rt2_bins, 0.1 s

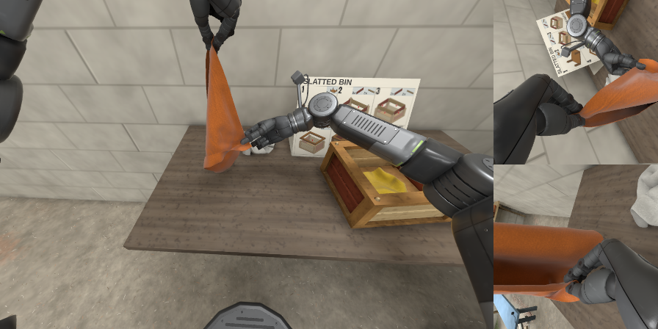R 540 34 187, -60 78 -16, 72 45 -52, 0, tips 15 39 125, 24 49 125, 7 50 126, -10 40 64, -21 39 58. L 557 91 407, 56 29 -78, -22 96 20, 0, tips 15 -43 125, 24 -50 126, 4 -47 125, -10 -43 56, -22 -42 51. Base. Head 3 35. Camera 164 4 467, 71 4 -71, 5 -100 -1

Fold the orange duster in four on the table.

0 128 128 128 128 128 128 255 128 128 128 128 127 128 128 127 128 128 128 127 128 129 127 128 128 128 128 128 128 255 128 128 128 128 128 128 128 128 128 128 128 128 128 128 128 128 128 128 128 128
